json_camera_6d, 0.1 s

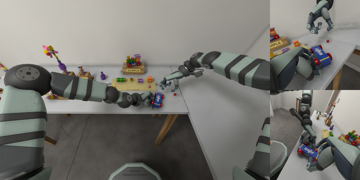R 172 7 530, -14 93 35, -95 -23 21, 23, tips 13 15 91, 14 64 91, 5 37 62, -8 34 55. L 104 76 564, 63 61 47, -31 76 -57, 12, tips 13 -22 90, 15 -55 92, 5 -38 53, -9 -37 46. Base. Head 0 47. Camera 473, 0 -68 -73
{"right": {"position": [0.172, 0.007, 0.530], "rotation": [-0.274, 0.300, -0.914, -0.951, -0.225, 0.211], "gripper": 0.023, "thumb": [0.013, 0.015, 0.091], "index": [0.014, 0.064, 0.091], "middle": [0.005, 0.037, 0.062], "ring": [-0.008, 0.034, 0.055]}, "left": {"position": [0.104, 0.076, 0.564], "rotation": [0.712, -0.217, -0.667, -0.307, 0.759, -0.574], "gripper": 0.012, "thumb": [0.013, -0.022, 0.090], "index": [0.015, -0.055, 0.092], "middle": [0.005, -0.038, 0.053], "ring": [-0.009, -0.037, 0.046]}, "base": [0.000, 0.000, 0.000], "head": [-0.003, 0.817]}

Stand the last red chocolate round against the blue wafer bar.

{"right": {"position": [0.173, 0.007, 0.530], "rotation": [-0.274, 0.299, -0.914, -0.951, -0.225, 0.211], "gripper": 0.023, "thumb": [0.013, 0.014, 0.090], "index": [0.014, 0.063, 0.091], "middle": [0.006, 0.037, 0.062], "ring": [-0.008, 0.034, 0.055]}, "left": {"position": [0.104, 0.076, 0.567], "rotation": [0.712, -0.217, -0.668, -0.307, 0.759, -0.574], "gripper": 0.000, "thumb": [0.012, -0.028, 0.087], "index": [0.016, -0.045, 0.087], "middle": [0.005, -0.038, 0.053], "ring": [-0.009, -0.037, 0.046]}, "base": [0.000, 0.000, 0.000], "head": [-0.004, 0.817]}
